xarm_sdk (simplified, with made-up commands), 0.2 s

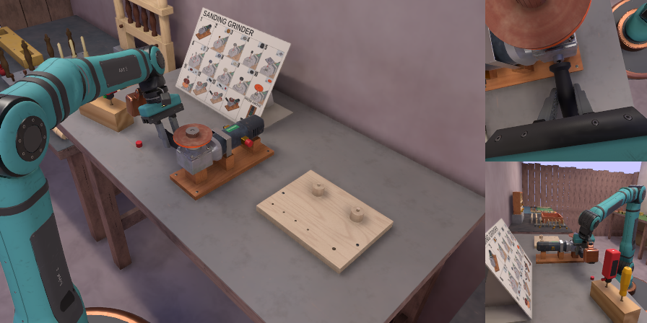R 345 468 87, 20 -34 -92, -86 -52 0, 30. Base. Camera 341 -538 810, 16 76 -63, 98 -20 0
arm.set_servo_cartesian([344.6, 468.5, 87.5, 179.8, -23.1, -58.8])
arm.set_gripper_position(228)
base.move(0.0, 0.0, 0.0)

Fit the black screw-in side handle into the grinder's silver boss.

arm.set_servo_cartesian([343.7, 471.7, 87.9, 179.8, -23.2, -58.8])
arm.set_gripper_position(143)
base.move(0.0, -0.1, 0.0)
